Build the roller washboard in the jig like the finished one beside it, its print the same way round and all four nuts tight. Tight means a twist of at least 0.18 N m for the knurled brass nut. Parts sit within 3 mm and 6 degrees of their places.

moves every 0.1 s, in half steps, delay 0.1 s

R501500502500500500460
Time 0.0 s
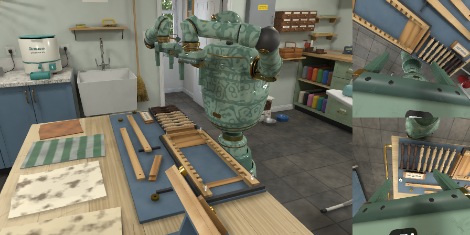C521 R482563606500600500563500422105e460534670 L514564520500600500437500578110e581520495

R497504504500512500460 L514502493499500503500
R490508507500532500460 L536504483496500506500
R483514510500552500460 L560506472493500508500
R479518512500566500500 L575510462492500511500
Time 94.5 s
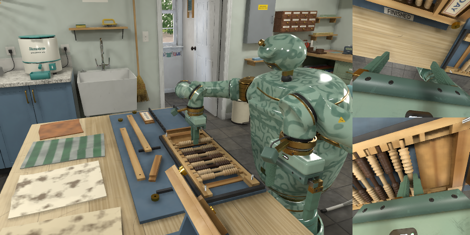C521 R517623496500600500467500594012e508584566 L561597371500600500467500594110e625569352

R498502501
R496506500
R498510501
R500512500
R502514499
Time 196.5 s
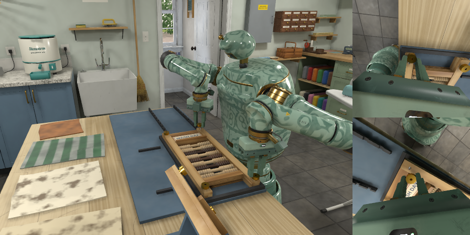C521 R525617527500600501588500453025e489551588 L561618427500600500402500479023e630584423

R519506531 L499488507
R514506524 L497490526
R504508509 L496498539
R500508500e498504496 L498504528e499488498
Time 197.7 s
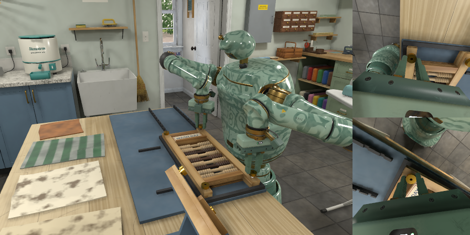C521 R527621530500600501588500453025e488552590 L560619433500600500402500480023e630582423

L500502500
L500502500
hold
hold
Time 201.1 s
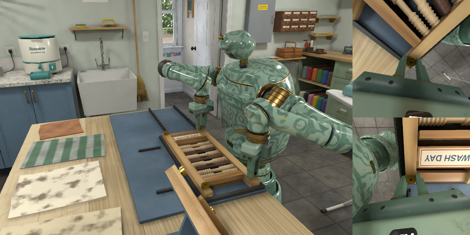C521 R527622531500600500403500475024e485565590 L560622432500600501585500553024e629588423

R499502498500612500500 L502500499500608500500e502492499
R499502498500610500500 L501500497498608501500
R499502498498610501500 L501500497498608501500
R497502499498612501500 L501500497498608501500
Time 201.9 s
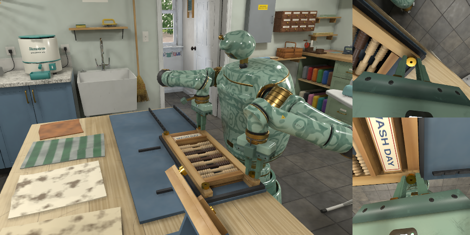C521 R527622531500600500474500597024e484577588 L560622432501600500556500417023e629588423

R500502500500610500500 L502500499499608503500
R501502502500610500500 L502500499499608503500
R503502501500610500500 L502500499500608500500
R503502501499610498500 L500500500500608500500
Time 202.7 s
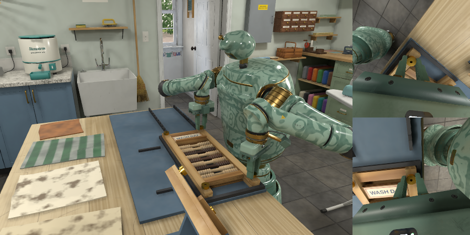C521 R527622531499600501591500541024e485588586 L560622432500600500428500431023e629588423

R500500500500418500500 L500500500500416500500e500498500
R501496502500400500500e496474506 L500498500500400500500
R501498502500398500500 L501498502500398500500
R500498500500398500500 L501500502500398500500
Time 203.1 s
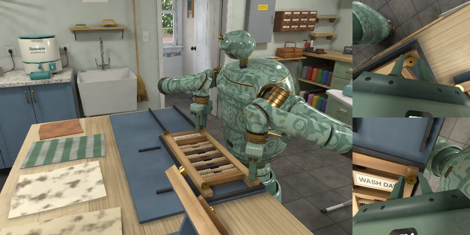C521 R527623531499600500552500585036e484583587 L561622432500600500480500402036e629587423

R500496500500398500500 L500498500500398500500
R500496500500398500500 L501498502500398500500
R500498500500398500500 L501500502499398498500e500496500
R500498500500398500500 L500500500499398498500
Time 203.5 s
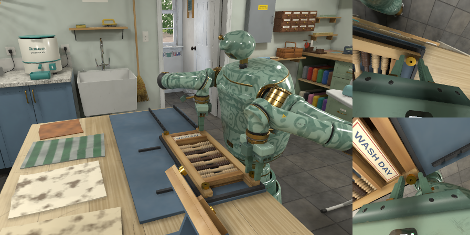C521 R526622531499600500467500595036e484575589 L561622432501600500563500422036e630585423

R502496499498398501500 L500498500500398500500
R503498501498398501500e502478504 L501498502500398500500
R501498502500398500500 L501500502500396500500
R500500500500398500500 L500500500500398500500e501498502
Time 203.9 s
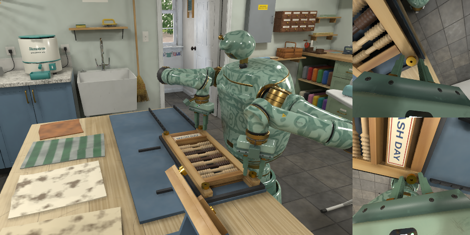C521 R527622530500600499415500553036e484569590 L560622432500600500598500479036e630583423

R500498500500398500500 L500498500500398500500
R501498502500398500500 L500498500500396500500
R501498502500398500500 L501500502501396497500e501494502
R501500502500398500500 L501500502502398499500
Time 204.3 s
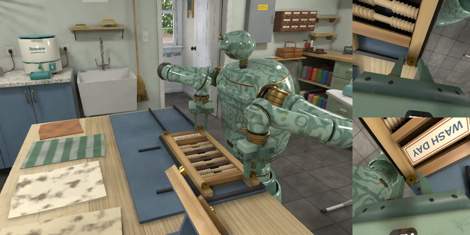C521 R526622531500600500405500469036e485564590 L560622432500600501578500562036e631582423

R502500499498404501500 L500498500500406500500
R502500499498442501500 L502498499500442500500
R501498502500480500500 L501500502500480500500
L501500502
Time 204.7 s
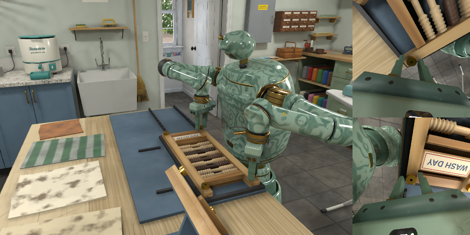C521 R527622530500600499429500430036e485561590 L560622432499600500543500590036e631581423

hold
R500500500500494500500 L500498500500494500500
R500500500500458500500 L500498500500456500500e496502497
R500498500500418500500 L502498499500418500500
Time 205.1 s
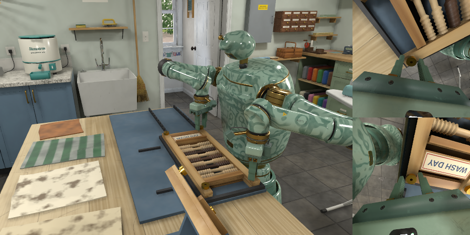C521 R526622530501600500439500421036e485560591 L560622432499600500529500596036e631581423

R500498500500400500500 L502498499500402500500
R502498499500398500500 L501500502501398497500
R503500501500398500500 L501500502502398499500e497498499
R500500500498398501500 L500500500500398500500
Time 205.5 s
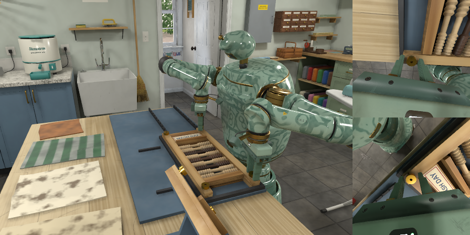C521 R527622530501600500511500401036e487556590 L560622432500600500455499589036e631580423

R501498502498398501500 L502498499500398500500
R499498503501398502500e504490498 L501498502499398498500
R501500502501398502500 L501500502499396498500
R500500500500398500500 L500500500500398500500e502500499
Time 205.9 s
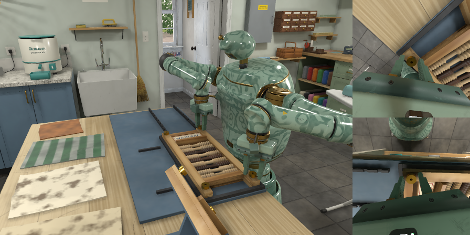C521 R526622531500600501572500430036e488553590 L560622432500600500409500541036e631578423

R500498500500398500500 L502498499500398500500
R500498500500404500500 L500498500500404500500
R501500502500440500500 L501500502500440500500
R501500502500486500464 L501500502500486500464
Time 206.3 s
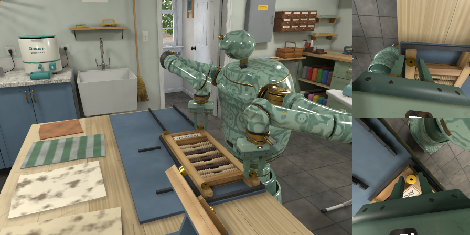C521 R526622531500600501600500497036e489551590 L560622432500600500405500468036e632577423

R500498500500540500500 L501498502500542500500
R500498500500582500500 L500498500500584500500e501510497
R500498500500600500500 L500498500501600502500
R500498500500604500500 L500498500501602502500
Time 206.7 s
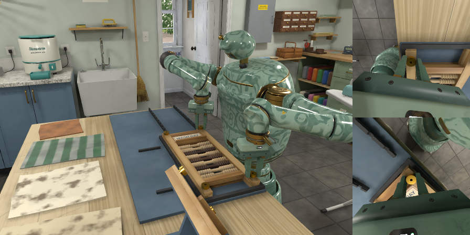C521 R527622531501600501586500450025e488553590 L560622432500600500402500518024e631579423

R500498500500604500500 L500498500498602501500
R500498500500604500500 L500498500498604501500e501510497
R500498500500604500500 L500498500501602502500
R500498500500604500500 L502498499501602502500
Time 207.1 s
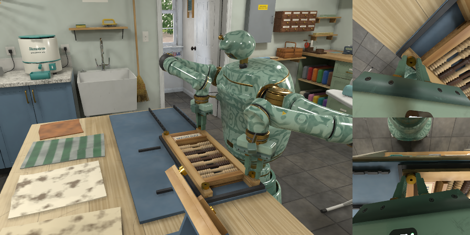C521 R527622531501600500535500406025e487556590 L560622432500600500435500576024e631580423

R500500500500602500500 L502498499501604502500
R500500500500602500500e492524502 L502498499500602500500
R500500500499602498500 L502498499500602500500
R500500500499602498500e495514504 L502498499500602500500e500512500
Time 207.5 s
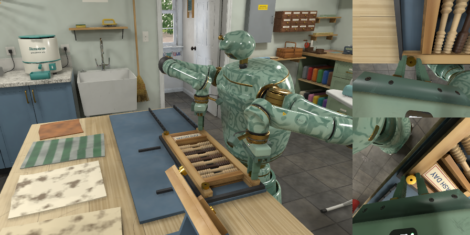C521 R527622530501600500450500413025e486560590 L560622432500600501517500599024e631581423

R500500500500604500500e496518500 L502498499498604501500
R500500500500602500500 L502498499499602503500
R500500500500602500500 L502498499500602500500
R500500500502602499500 L502498499500602500500
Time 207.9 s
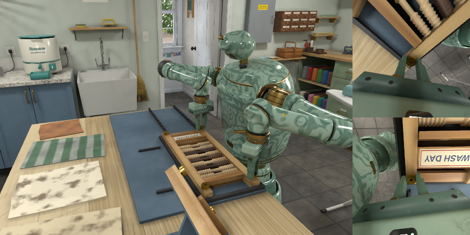C521 R527622530500600499403500474025e485564590 L560622432500600501582500558024e631582423

R500500500500602500500 L501500497498602501500
R500500500499604498500 L501500497498604501500e498508501
R500500500499602498500 L501500497498604501500
R500500500500602500500 L501500497498602501500
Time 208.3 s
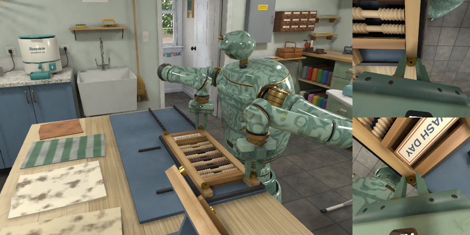C521 R526622530500600499413500549025e484569589 L561622432501600501599499483024e630583423

R500500500500602500500e499512498 L501500497499602503500e498510501
R500500500499602498500e500534496 L501500497499602503500
R500500500499602498500 L501500497501602502500
R500500500499604498500 L501500497500604500500
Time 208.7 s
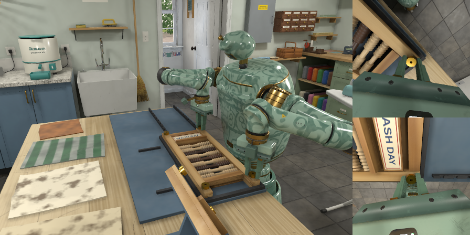C521 R526622530499600500463500593025e484575588 L561622432501600500566500425024e630585423

R500500500499604498500 L501500497498604501500e496510502
R500500500499602498500 L499500498499602503500
R500500500500602500500 L499500498501602502500
R500500500500602500500 L499500498500602500500e500512500
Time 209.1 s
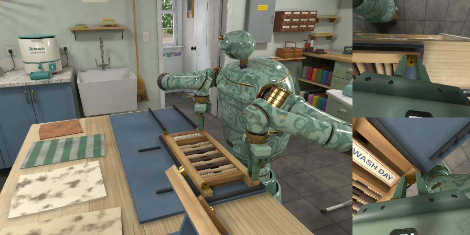C521 R526622531499600501549500587025e484582587 L561622432500600500484500401024e630586423

R500500500499602498500e506540493 L500500500500602500500
R500500500499596498500 L500500500500596500500
R500500500499560498500 L500500500500560500500
R500500500500512500511 L500500500500514500511
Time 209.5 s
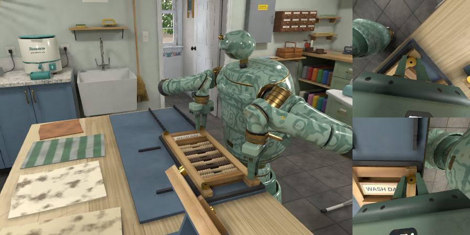C521 R527622531500600501590500543025e485588586 L561622432501600500430500429024e629588423

R499500498500458500500 L500500500500460500500
R500500500500424500500 L500498500500424500500e500498500
R503498501500444500500 L503498501500442500500
R503498501500478500500
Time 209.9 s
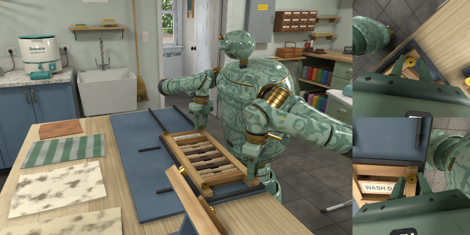C521 R526622531500600501571500570036e484585587 L560622432501600500458500409035e629588423

hold
hold
hold
hold
R500500500500458500500 L500498500500456500500
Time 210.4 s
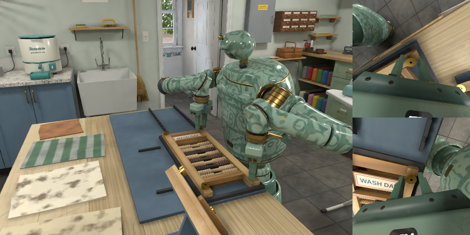C521 R526622530500600501570500572036e484585587 L561622432501600500459500409035e629588423

R500500500500414500500 L500498500500412500500
R501498502500400500500 L501498502500398500500
R501498502498398501500 L501498502500398500500e498496501
R501500502498396501500 L500500500500398500500
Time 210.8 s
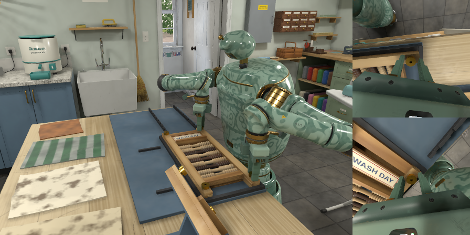C521 R526622531499600500506500600036e484578588 L561622432501600500529500404035e630586423

R500500500500398500500 L500500500500398500500
R500498500501398502500e501476502 L501500502499398498500
R500498500501398502500 L501498502499398498500
R503498501500398500500 L501498502500398500500
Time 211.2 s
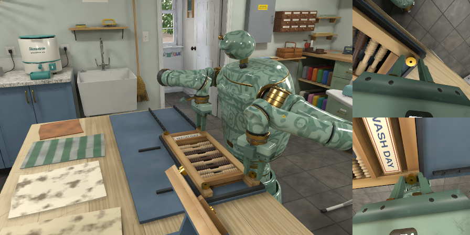C521 R526622530499600500434499575036e484572589 L560622432501600500588500452035e630584423

R503498501500398500500 L500498500500398500500e501498502
R501498502500398500500 L500500500500398500500
R500500500500398500500 L500500500500398500500
R500500500500398500500 L501498502499398498500
